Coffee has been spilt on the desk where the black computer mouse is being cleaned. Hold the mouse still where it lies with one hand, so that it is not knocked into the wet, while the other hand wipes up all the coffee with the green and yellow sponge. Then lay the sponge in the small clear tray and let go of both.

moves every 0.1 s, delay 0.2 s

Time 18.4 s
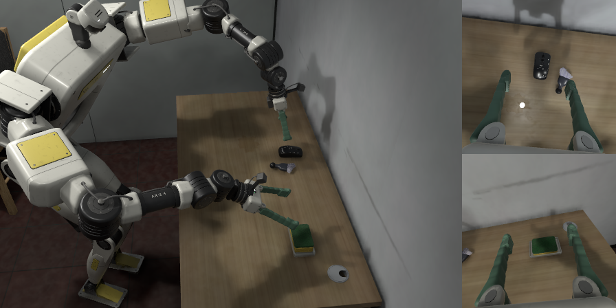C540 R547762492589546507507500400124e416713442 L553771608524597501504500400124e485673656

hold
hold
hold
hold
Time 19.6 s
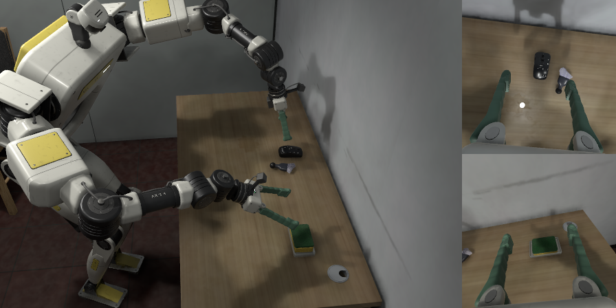C540 R547762492589546507507500400124e416713442 L553771608524597501504500400124e485673656

done
